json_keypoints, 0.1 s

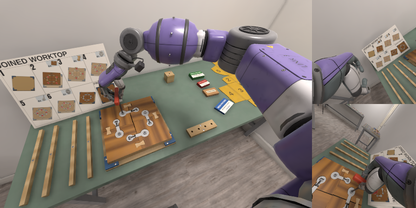R 506 -5 164, 0 -1 -100, 13 99 -1, 11, tips 16 32 124, 22 58 125, 5 58 125, -12 57 122. L 396 401 408, 0 0 -100, -100 0 0, 12, tips 18 -28 106, 18 -66 108, 6 -43 74, -10 -40 65. Base. Head -22 49. Camera 140 -29 503, 61 -24 -76, -37 -93 0
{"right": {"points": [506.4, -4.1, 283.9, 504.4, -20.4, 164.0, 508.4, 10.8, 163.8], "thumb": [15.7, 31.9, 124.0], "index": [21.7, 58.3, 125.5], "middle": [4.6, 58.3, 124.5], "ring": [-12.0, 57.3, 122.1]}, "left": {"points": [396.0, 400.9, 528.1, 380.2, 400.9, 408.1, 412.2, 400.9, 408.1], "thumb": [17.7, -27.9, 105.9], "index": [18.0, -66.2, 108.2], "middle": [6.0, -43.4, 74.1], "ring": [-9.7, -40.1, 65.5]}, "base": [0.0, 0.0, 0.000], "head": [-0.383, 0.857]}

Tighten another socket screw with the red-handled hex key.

{"right": {"points": [507.6, -1.4, 282.0, 503.3, -10.8, 162.0, 511.8, 7.3, 162.0], "thumb": [19.1, 72.0, 102.9], "index": [19.7, 31.3, 111.8], "middle": [4.8, 48.6, 119.6], "ring": [-11.4, 50.3, 119.4]}, "left": {"points": [396.6, 400.8, 528.1, 380.5, 400.8, 408.1, 412.9, 400.9, 408.1], "thumb": [17.6, -27.5, 106.7], "index": [18.5, -65.3, 108.3], "middle": [6.1, -43.5, 73.5], "ring": [-9.7, -40.2, 64.7]}, "head": [-0.381, 0.857]}
